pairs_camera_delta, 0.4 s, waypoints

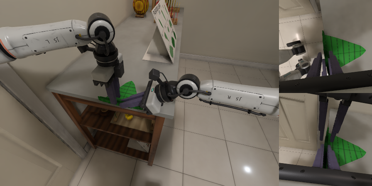R -63 43 502, -79 24 56, 26 -69 67, 11. L -97 20 492, 0 70 71, 26 -69 68, 26. Base. Head 10 46. Camera 407, 0 -70 -72

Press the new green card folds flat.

R: position x=+0 y=+0 z=+1 rotation rx=+0.0 ry=+0.0 rz=-0.1 grip=-6 | L: position x=+0 y=+11 z=+11 rotation rx=+0.0 ry=-0.1 rz=-0.1 grip=-26
